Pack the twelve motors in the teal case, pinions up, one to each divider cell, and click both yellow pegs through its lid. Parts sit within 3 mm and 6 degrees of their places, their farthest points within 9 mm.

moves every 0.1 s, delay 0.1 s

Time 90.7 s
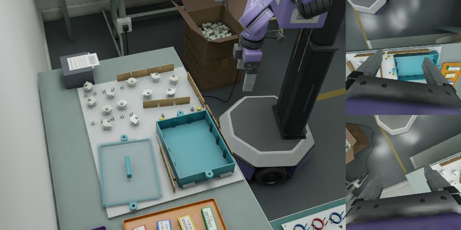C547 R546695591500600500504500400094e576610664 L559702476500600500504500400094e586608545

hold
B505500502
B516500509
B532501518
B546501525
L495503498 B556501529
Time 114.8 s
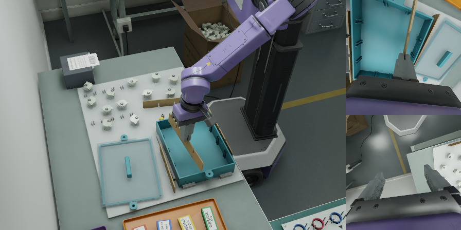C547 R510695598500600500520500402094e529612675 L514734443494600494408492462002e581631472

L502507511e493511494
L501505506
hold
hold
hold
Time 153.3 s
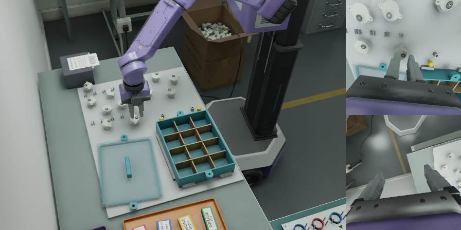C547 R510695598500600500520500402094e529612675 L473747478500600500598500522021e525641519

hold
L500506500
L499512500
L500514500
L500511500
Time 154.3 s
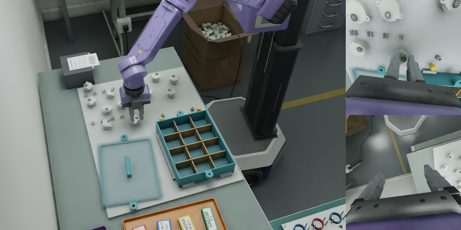C547 R510695598500600500520500402094e529612675 L473751478500600500597500522010e524643518

hold
hold
L500498500500501500500
L500489500500508500500e501495503
L500479500500516500500
L501473499500523500500
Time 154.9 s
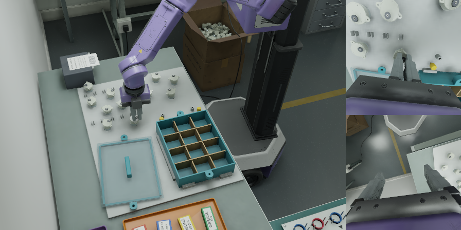C547 R510695598500600500520500402094e529612675 L472749478499600500599501516009e525641519

L502471498500526499500
L504473495500527499500
L506476491500527499500
L509480487500527500500
L512483484500528500500
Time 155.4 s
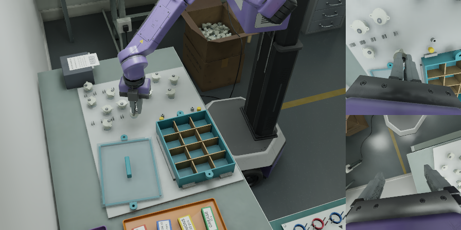C547 R510695598500600500520500402094e529612675 L474739476500600500598500482009e529635517

L513487482500528500500
L515491480500528500500
L515494479500527500500
L516497478500527500500
L516498478500527500500
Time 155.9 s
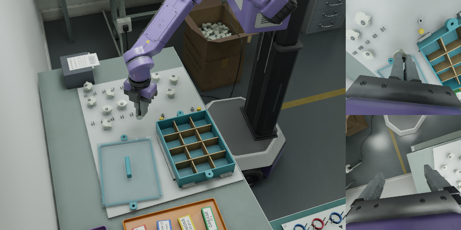C547 R510695598500600500520500402094e529612675 L479735468499600500585501448009e534631510

L516499478500527500500
L516499478500527500500
L516499478500527500500
L516500478500528499500
L516500478500528499500
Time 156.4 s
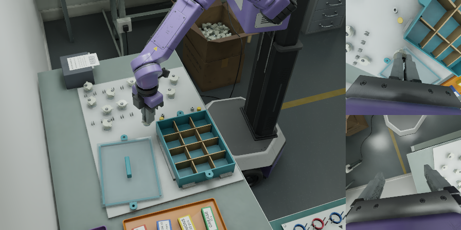C547 R510695598500600500520500402094e529612675 L485735460500600501562501421009e538630501

L516500478500528500500
L515500478500527500500
L515500478499527500500
L516500478499527500500
L516500478499527500500
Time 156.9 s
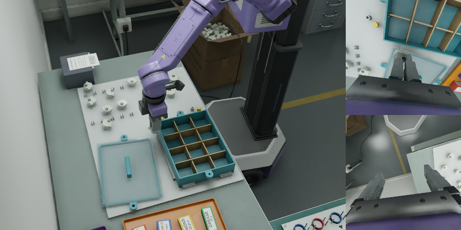C547 R510695598500600500520500402094e529612675 L491735451500600500530500404009e544630494

L516500478500527500500
L516499478500527500500
L516500478500528500500
L516500478500528500500
L516500478500528500500
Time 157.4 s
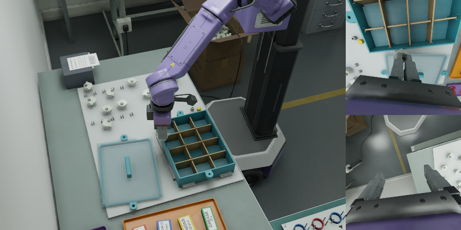C547 R510695598500600500520500402094e529612675 L497735443500600500494500400009e550632486

L516499478500527500500
L516500478500527500500
L516500478500527500500
L516500478500527500500
L516500478499527500500
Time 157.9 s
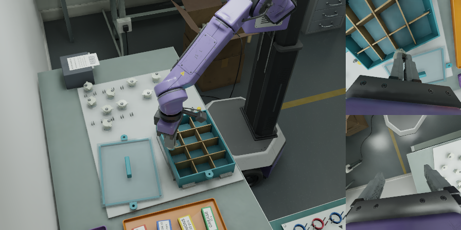C547 R510695598500600500520500402094e529612675 L503735435500600501459501409009e557634479

L516500478499527500500
L516500478499528500500
L516501478500528500500
L516502478500528500500
L515503479500527500500
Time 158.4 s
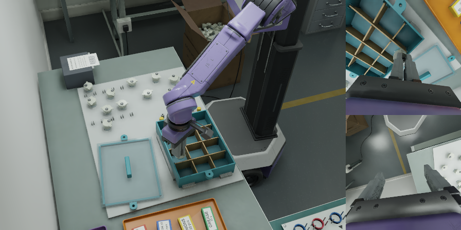C547 R510695598500600500520500402094e529612675 L509735426500600500429500429009e563638474

L512508483500527500500
L509514487500527500500
L506519493500527500500
L503521496499526500500
L501516499499519500500
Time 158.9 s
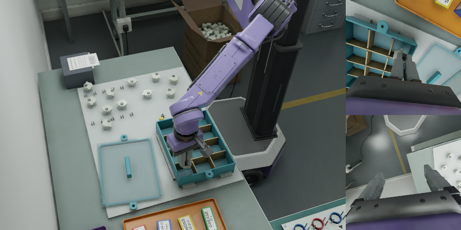C547 R510695598500600500520500402094e529612675 L512741421500600500408500462009e567643469

L500510500
L500504500500505500500
hold
hold
hold
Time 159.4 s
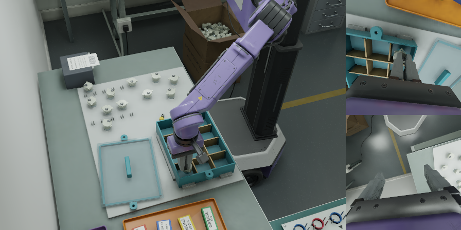C547 R510695598500600500520500402094e529612675 L512743421500600500405500468009e567645468

L500507500
L500513501
L500518501
L500519500
L500515500
L500510500500500500510
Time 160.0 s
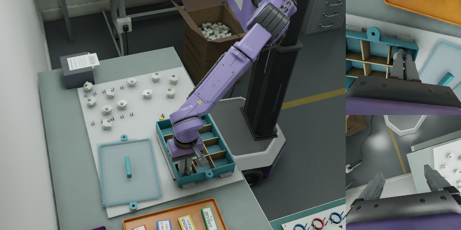C547 R510695598500600500520500402094e529612675 L512748421500600500405500468009e565648468

hold
L500501501
L500495500
L500489500
L500482500
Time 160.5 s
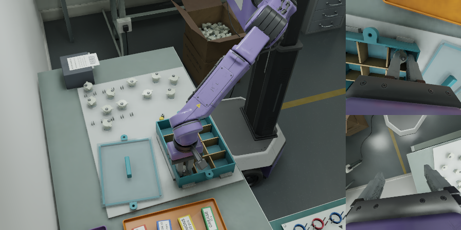C547 R510695598500600500520500402094e529612675 L512749421500600500405500468019e565648468

L500477504
L498475519500498500500
L495477537500496500500
L493484556500494500500
L492491567500493500500
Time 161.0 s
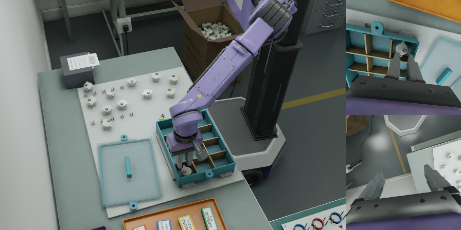C547 R510695598500600500520500402094e529612675 L511741427500600500406500466019e567639471

L492497574500492500500
L492500576501493500503
L492502577501493500500
L492502577501493500500
L491502578501492500500
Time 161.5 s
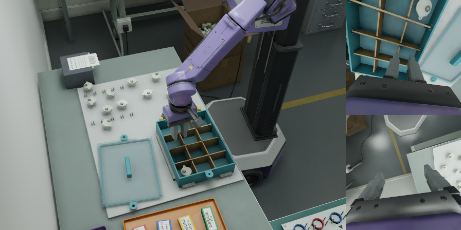C547 R510695598500600500520500402094e529612675 L508740455500600500409500458022e563626482

L491502578501492499500
L491502578500492499500
L491503577500493499500
L491503577500493500500
L491503577501493500500
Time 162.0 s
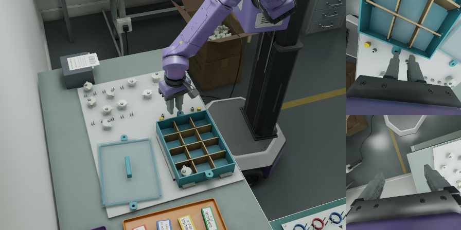C547 R510695598500600500520500402094e529612675 L505741484500600499414500449022e553619498

L491505575501492500500
L492508571501492500500
L494513557501493500500
L496517541501493500500
L497514523
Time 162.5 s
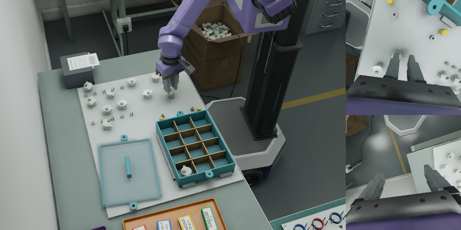C547 R510695598500600500520500402094e529612675 L502744511500600500420500440022e545618513

L499509511
hold
hold
hold
hold
